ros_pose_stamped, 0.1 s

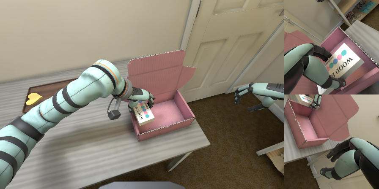R 385 -327 981, 6 6 -100, 70 71 8, 26, tips 13 20 105, 18 58 105, 4 59 105. L 405 2 927, 0 1 -100, -39 92 1, 50, tips 13 -8 104, 18 -71 105, 3 -71 105. Base. Head 0 43. Camera 156 -1 1332, 61 0 -79, 0 -100 0
right_pose: {position: {x: 0.3851, y: -0.3269, z: 0.9814}, orientation: {x: 0.378, y: 0.925, z: 0.037, w: 0.016}}
right_gripper: {position: 0.0262}
right_thumb: {thumb_x: 0.0130, thumb_y: 0.0200, thumb_z: 0.1047}
right_index: {index_x: 0.0182, index_y: 0.0585, index_z: 0.1055}
right_middle: {middle_x: 0.0035, middle_y: 0.0590, middle_z: 0.1054}
left_pose: {position: {x: 0.4051, y: 0.0020, z: 0.9267}, orientation: {x: 0.197, y: -0.980, z: -0.004, w: 0.002}}
left_gripper: {position: 0.0499}
left_thumb: {thumb_x: 0.0126, thumb_y: -0.0082, thumb_z: 0.1045}
left_index: {index_x: 0.0179, index_y: -0.0706, index_z: 0.1051}
left_middle: {middle_x: 0.0032, middle_y: -0.0709, middle_z: 0.1050}
base: {forward: 0.0000, left: 0.0000, turn_left: 0.000}
head: {pan: -0.002, tilt: 0.753}

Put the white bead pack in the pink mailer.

right_pose: {position: {x: 0.3852, y: -0.3270, z: 0.9814}, orientation: {x: 0.378, y: 0.925, z: 0.037, w: 0.016}}
right_thumb: {thumb_x: 0.0130, thumb_y: 0.0197, thumb_z: 0.1048}
right_index: {index_x: 0.0182, index_y: 0.0585, index_z: 0.1054}
right_middle: {middle_x: 0.0036, middle_y: 0.0590, middle_z: 0.1054}
left_pose: {position: {x: 0.4191, y: -0.0423, z: 0.9216}, orientation: {x: 0.197, y: -0.980, z: 0.001, w: 0.000}}
left_gripper: {position: 0.0352}
left_thumb: {thumb_x: 0.0137, thumb_y: -0.0219, thumb_z: 0.1027}
left_index: {index_x: 0.0177, index_y: -0.0630, index_z: 0.1045}
left_middle: {middle_x: 0.0033, middle_y: -0.0644, middle_z: 0.1041}
base: {forward: 0.0001, left: 0.0000, turn_left: 0.000}
